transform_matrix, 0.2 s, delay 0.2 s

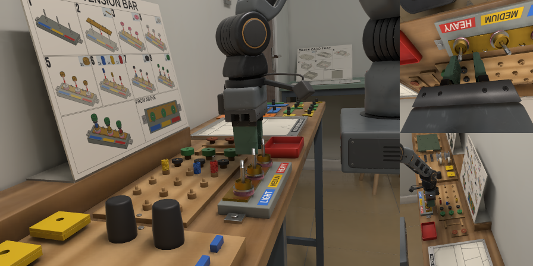R 332 285 50, -1 -1 -100, 1 100 -1, 29. Camera 182 906 202, 36 -91 -19, -93 -35 -8
matrix: -1.000 0.014 -0.006 0.332 0.014 1.000 -0.009 0.285 0.006 -0.009 -1.000 0.050; gripper: 0.029

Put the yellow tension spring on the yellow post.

matrix: -1.000 0.014 -0.004 0.419 0.014 1.000 -0.009 0.303 0.004 -0.009 -1.000 0.051; gripper: 0.022
